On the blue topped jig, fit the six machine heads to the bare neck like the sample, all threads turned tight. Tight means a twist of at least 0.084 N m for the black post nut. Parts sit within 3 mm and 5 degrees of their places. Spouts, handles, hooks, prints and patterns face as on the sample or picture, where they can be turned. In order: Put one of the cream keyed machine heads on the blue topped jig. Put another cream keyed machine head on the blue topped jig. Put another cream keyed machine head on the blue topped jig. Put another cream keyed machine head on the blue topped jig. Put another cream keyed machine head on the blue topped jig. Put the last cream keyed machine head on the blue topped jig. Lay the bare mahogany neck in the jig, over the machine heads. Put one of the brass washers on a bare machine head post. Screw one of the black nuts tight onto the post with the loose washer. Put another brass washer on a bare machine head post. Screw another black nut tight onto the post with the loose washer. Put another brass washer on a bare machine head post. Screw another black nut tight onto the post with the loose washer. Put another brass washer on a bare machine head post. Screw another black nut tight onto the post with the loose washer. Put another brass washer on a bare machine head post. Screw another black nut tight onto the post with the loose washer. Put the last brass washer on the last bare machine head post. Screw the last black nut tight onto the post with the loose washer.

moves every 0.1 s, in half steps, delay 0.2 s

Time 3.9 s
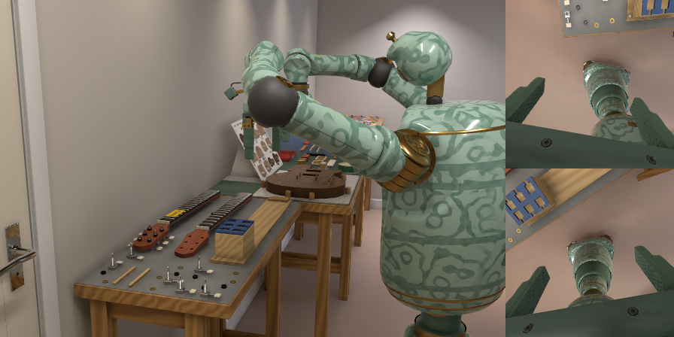C512 R532561652500600500555500583110e599513679 L506557571500600499556501583110e507518500

hold
R502500499
B503499502
L502498499 B506499504
B508498506
B510498508
B513497510
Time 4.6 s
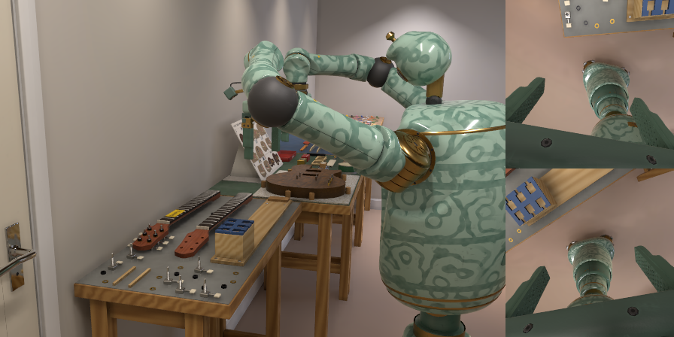C512 R531561652500600500555500584110e598513680 L505557571500600499556500583110e507518500

B515497511
B517496513
B519496515
R500498500 B521495516
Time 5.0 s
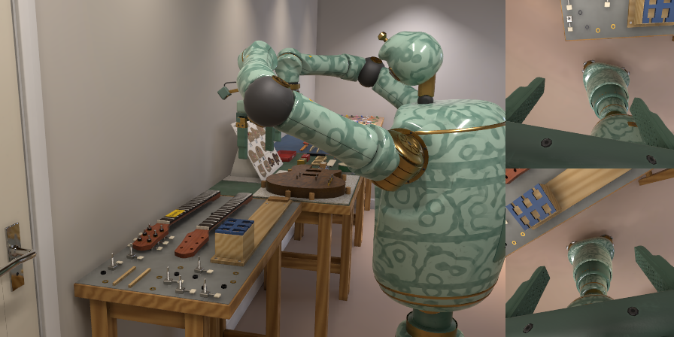C512 R524561654500600500553500585110e590513683 L501557572500600499553500585110e505518501

B522495517
B524495518
B525495519
B526494520
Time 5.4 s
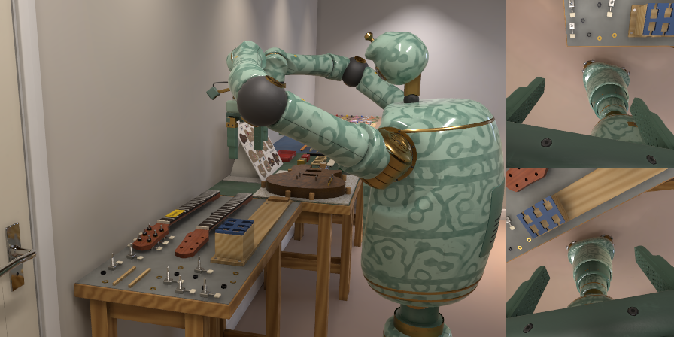C512 R514561656500600500548500588110e578513689 L495557573500600499549500587110e502518502

B526494520
B527494520
B527494520
B527494521
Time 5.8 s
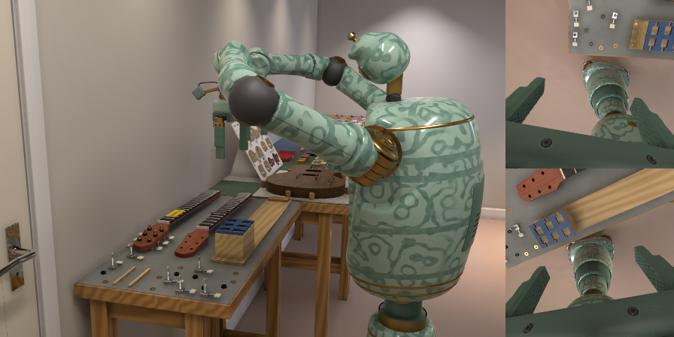C512 R500561658500600500543500590110e563513694 L486557574500600499544500590110e498518504

B527495521
B526495520
B525495519
B524495518
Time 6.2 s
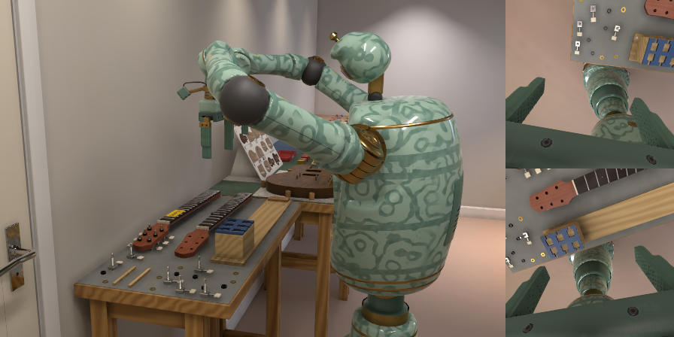C512 R486561659500600500537500593110e546513699 L478557574500600499538501593110e493518505

B523495517
B521495516
B519495515
B518496513
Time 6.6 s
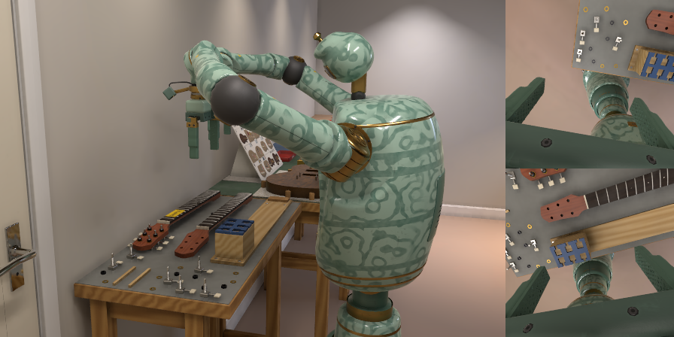C512 R473561659500600500532500595110e531513703 L470557574500600499533500594110e489518506

B516497512
B513497510
B511497508
B509498506
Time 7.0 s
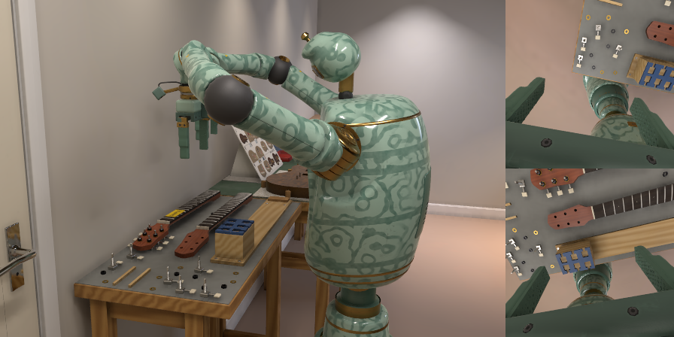C512 R464561658500600500528500596110e520513705 L464557573500600499529500596110e486518506

B506499505
hold
hold
hold
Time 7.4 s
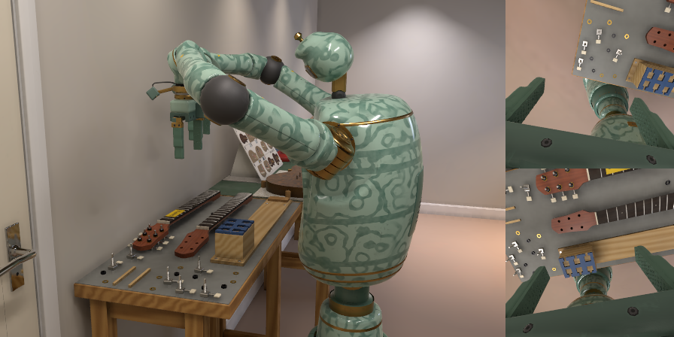C512 R459561658500600500526500597110e514513705 L461557573500600499527501596110e485518506

hold
hold
hold
hold
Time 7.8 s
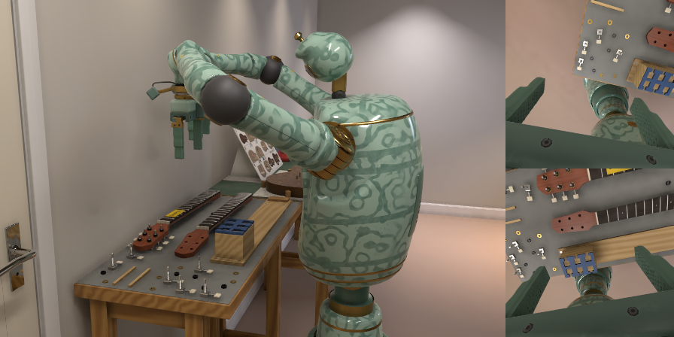C512 R459561658500600500526500597110e514513705 L461557573500600499527500596110e485518506

hold
R500508500e498506500 L500508500e508494500
R498524500e496520502 L498524500e510500500
R500536500e494532504 L498534502e506516500
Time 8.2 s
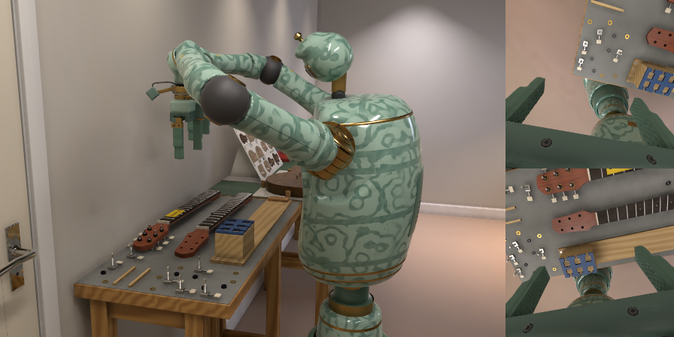C512 R459561658500600500526500597110e514513705 L461557573500600499527500596110e485518506

R500534500e496532506 L500534502e504522500
R502520500e498520504 L504522500e506512500
L506504498e506500498
Le504496498
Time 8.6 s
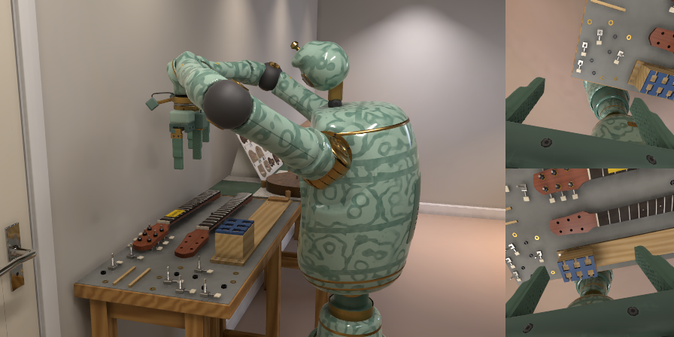C512 R459568658500600500526500597110e513519706 L460564573501600499526500596110e486521506

hold
R500500500
hold
L500500500500502500500
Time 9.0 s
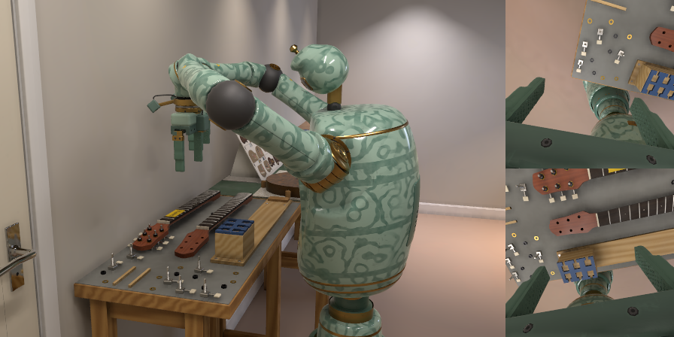C512 R459568658500600500526500597110e513519707 L461565573500600499526500596110e487521506

L498510500500506500500
L494528502498518500500
L490550504498532500500
L486568504500542500500
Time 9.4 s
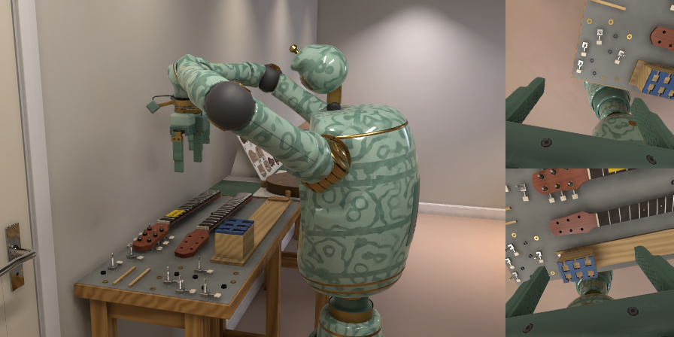C512 R459568658500600500526500597110e513519707 L461566573500600499528501596110e487521506

L488580504500550500500e468564496
L492584504500554500500e470568496
L494584502500554500500e476570494
L498576502502548500500
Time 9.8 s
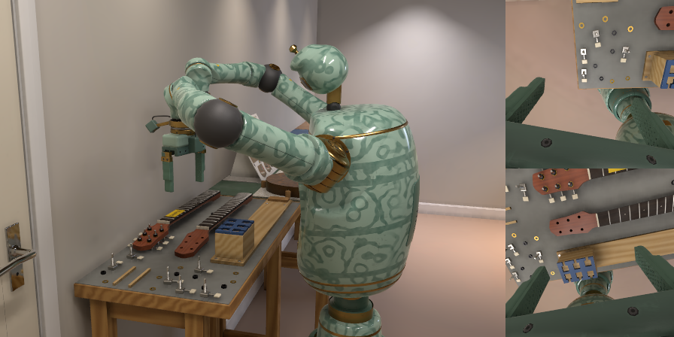C512 R459568658500600500526500597110e513519707 L458580574501600498556501583110e481531506

L502562502502540502500
L504544500502530502500
L504524500502516500500
hold
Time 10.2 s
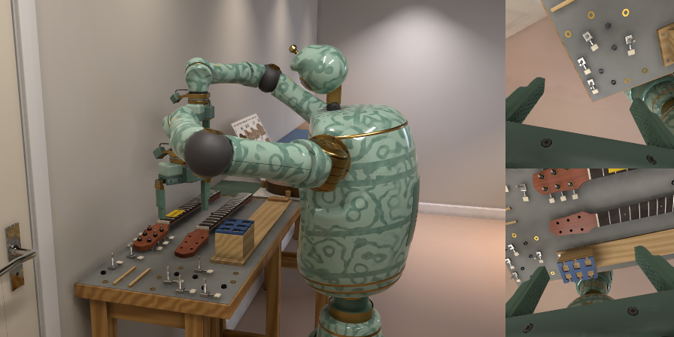C512 R459568658500600500526500597110e513519707 L457597575500600499583500556110e477544505

hold
hold
hold
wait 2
L502498500
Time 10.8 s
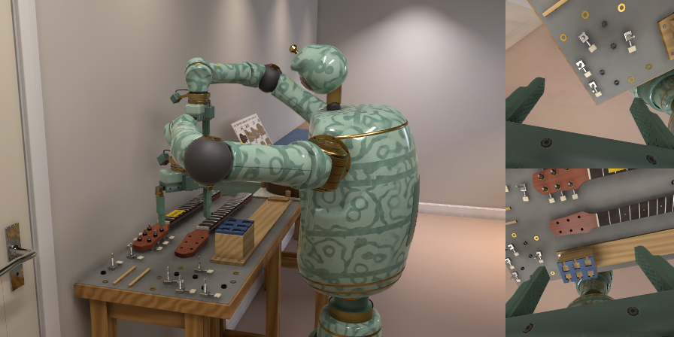C512 R459569658500600500526500597110e513519707 L458600575500600500586500550110e477547504

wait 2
R502500502500500500466 L500502498500502500460
R506506512500506500500 L500514496500512500460
R510514528500514500500 L498532494500526500460
R516526552500526500500 L494560488500548502460
R522536574500536500500 L492584482500566502460
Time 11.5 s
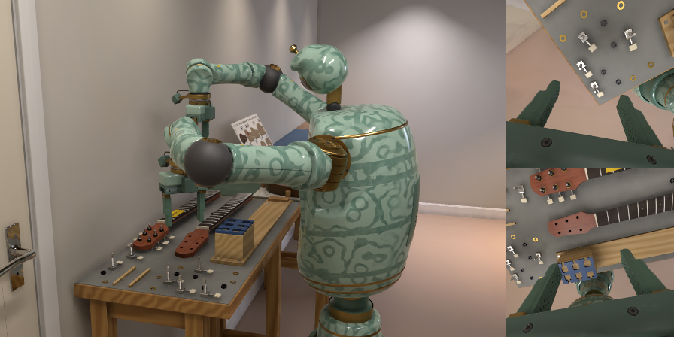C512 R460570660500600500529500596076e514520708 L458602574500600500590500544065e477548504

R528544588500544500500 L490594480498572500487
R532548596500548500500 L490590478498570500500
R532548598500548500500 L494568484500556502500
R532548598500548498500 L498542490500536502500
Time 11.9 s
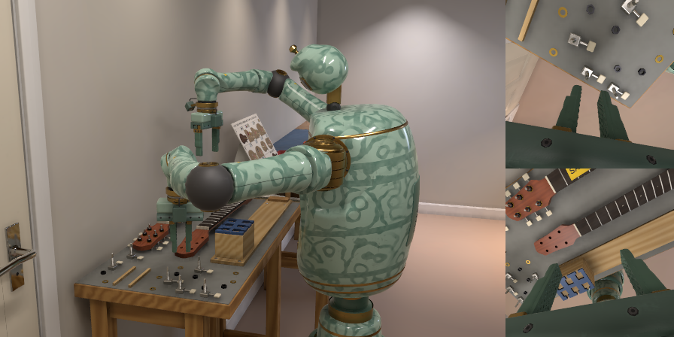C512 R465578677500600500555500583076e521525720 L455621570501600500600499497022e478559502

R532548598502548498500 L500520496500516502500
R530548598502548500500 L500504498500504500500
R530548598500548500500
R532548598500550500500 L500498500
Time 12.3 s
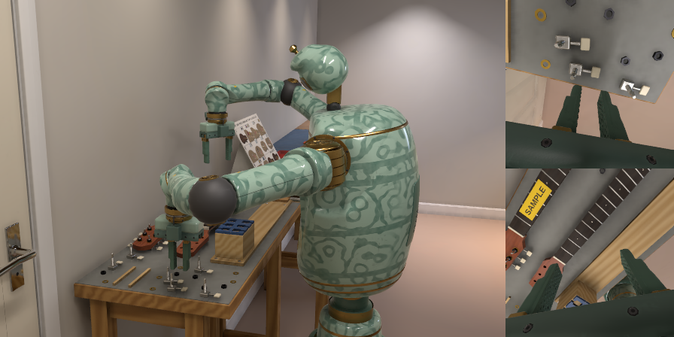C512 R471589699500600500582500557076e533533733 L455629569500600500597500474022e479565500

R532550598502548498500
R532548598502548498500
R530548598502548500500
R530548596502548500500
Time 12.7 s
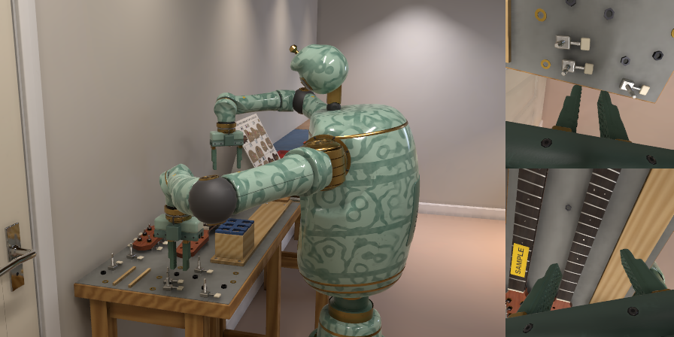C512 R478600721500600499597500523076e546541742 L455629569500600500597500474022e479565500

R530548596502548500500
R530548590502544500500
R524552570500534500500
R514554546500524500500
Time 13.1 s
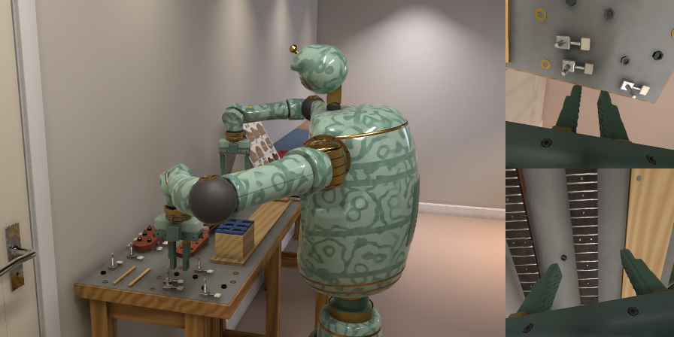C512 R484611742500600500599500486076e556548745 L455629569500600500597500474022e479565500

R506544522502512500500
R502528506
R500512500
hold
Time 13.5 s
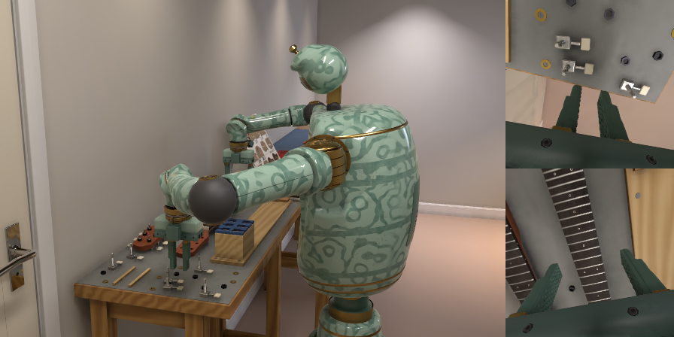C512 R487622751501600500596499471076e558553746 L455629569500600500597500474022e479565500

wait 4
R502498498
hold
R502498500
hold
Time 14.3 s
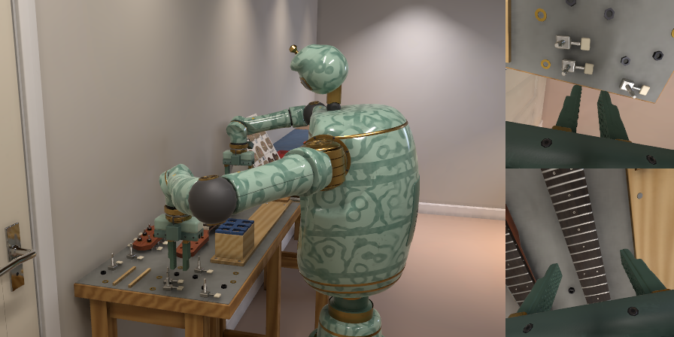C512 R487622751500600500596500472076e558554746 L455629569500600500597500474022e479565500

hold
L492502506
L482504512
L474506518
L470508522
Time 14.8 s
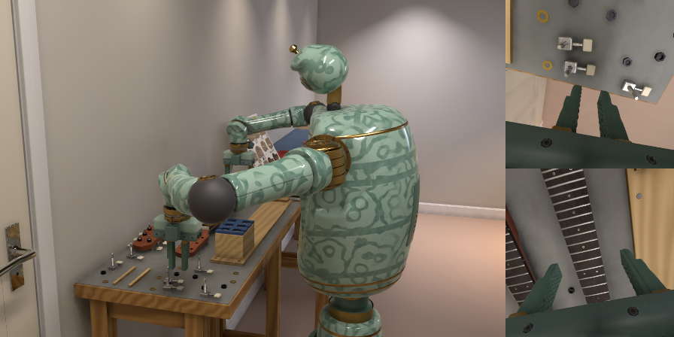C512 R487622751500600500596500472076e558554746 L453629569500600500597500474022e479565501

L472506520
L478504514
L488502508
hold
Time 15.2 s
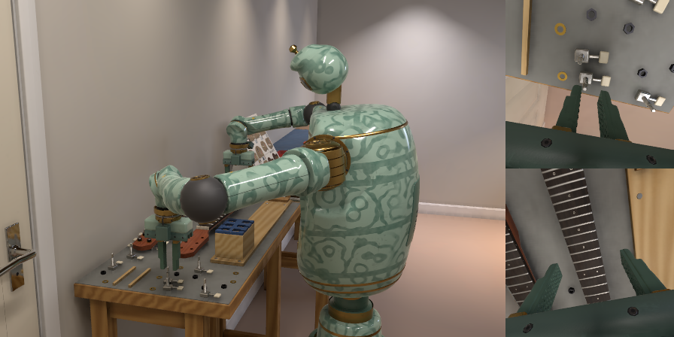C512 R487622751500600500596500472076e558554746 L447631574500600500597500474022e475566506

hold
hold
L502508498
L502518496
L502530496
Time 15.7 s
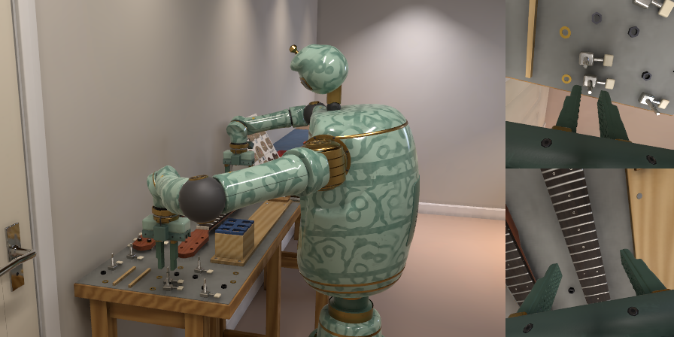C512 R487622751500600500596500472076e558554746 L446631574500600500597500474022e474567508

L502540498
L500534500
L500522500
hold
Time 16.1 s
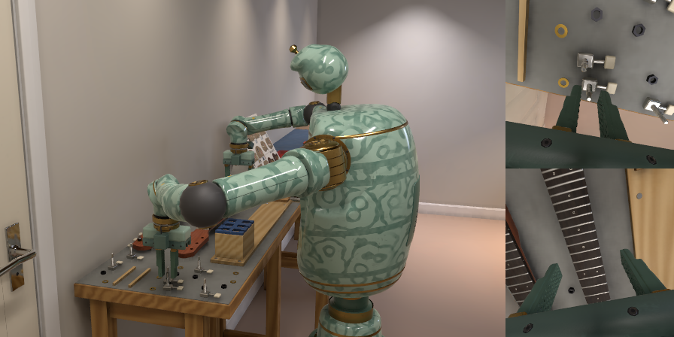C512 R487622751500600500596500472076e558554746 L446638574500600500597500474022e474570508

L502502500
hold
L500500500500500500478
hold
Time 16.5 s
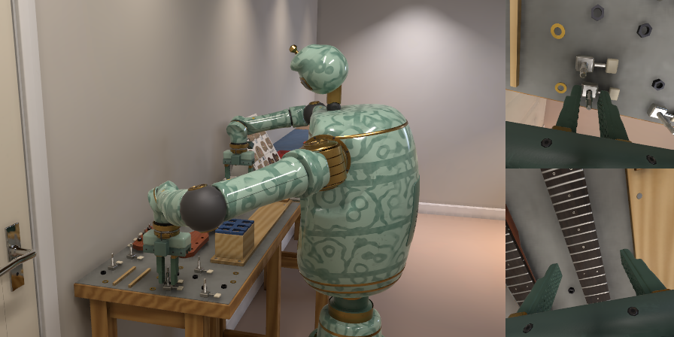C512 R487622751500600500596500472076e558554746 L446641574500600500597500474022e474571508

hold
hold
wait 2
L502488500
L502474500
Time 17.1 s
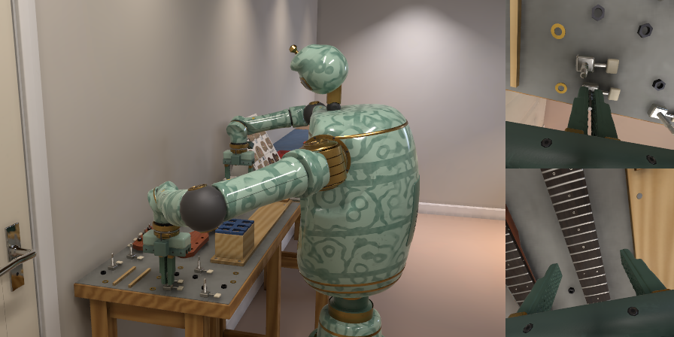C512 R487622751500600500596500472076e558554746 L446641574500600500597500474006e474571508

L502452502
L506428508
L518406522500502500500
L528398538
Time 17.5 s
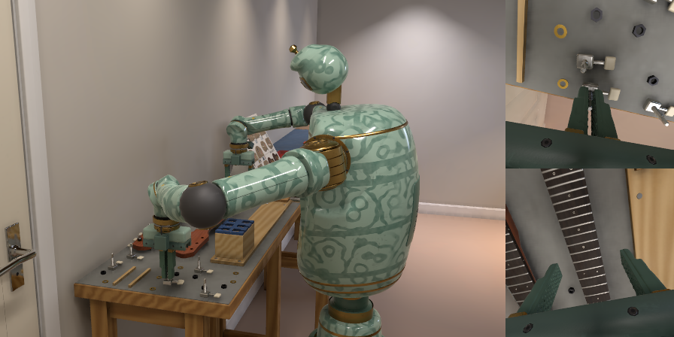C512 R487622751500600500596500472076e558554746 L446635574500600500597500474006e474569507

L544408560500502500500
L558428578500504500500
L570458592500504498500
L576484602500504498500
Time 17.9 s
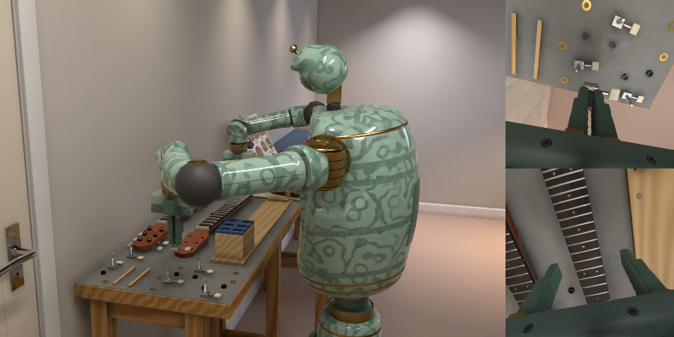C512 R487622751500600500596500472076e558554746 L452615582499600500596501473006e471558511

L578496604502504500500
L578498604502506500500
L578500604502506498500
L578500604502504498500
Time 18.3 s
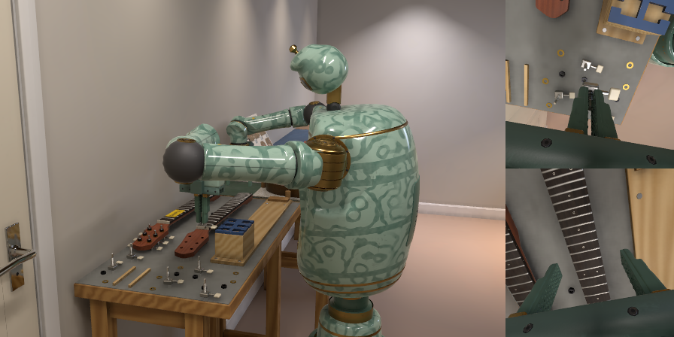C512 R487622751500600500596500472076e558554746 L468609603499600499595501470006e462551531

L578500604502504498500e500494624
L576500600502504500500e510500622
L566508586502504500500
L550518566
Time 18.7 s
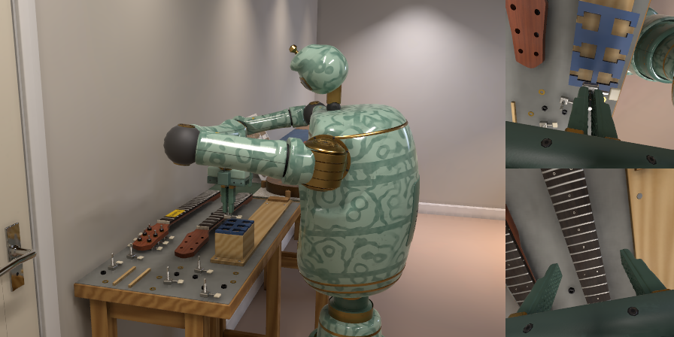C512 R487622751500600500596500472076e558554746 L485609626500600499594500467006e460548558

L528522536
L508522512
L502514500
hold
